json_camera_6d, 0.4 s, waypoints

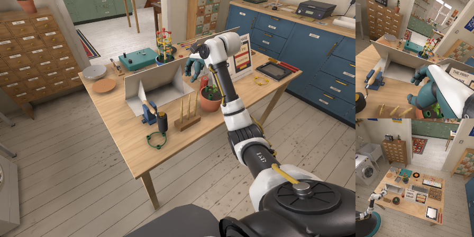R 56 -187 701, -26 65 72, -35 -75 55, 30, tips 15 24 124, 24 69 125, 7 69 125, -10 40 66, -21 40 59. Base. Head -27 47. Camera 671, 1 -67 -74
{"arm": {"position": [0.056, -0.187, 0.701], "rotation": [-0.897, 0.108, -0.428, -0.354, -0.755, 0.553], "gripper": 0.030, "thumb": [0.015, 0.024, 0.124], "index": [0.024, 0.069, 0.125], "middle": [0.007, 0.069, 0.125], "ring": [-0.010, 0.040, 0.066], "little": [-0.021, 0.040, 0.059]}, "base": [0.000, 0.000, 0.000], "head": [-0.472, 0.815]}

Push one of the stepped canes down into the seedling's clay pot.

{"arm": {"position": [0.093, -0.154, 0.717], "rotation": [-0.812, 0.429, -0.397, -0.583, -0.645, 0.495], "gripper": 0.030, "thumb": [0.015, 0.024, 0.124], "index": [0.024, 0.069, 0.125], "middle": [0.007, 0.070, 0.125], "ring": [-0.010, 0.041, 0.066], "little": [-0.021, 0.040, 0.059]}, "base": [0.000, 0.000, 0.000], "head": [-0.471, 0.815]}
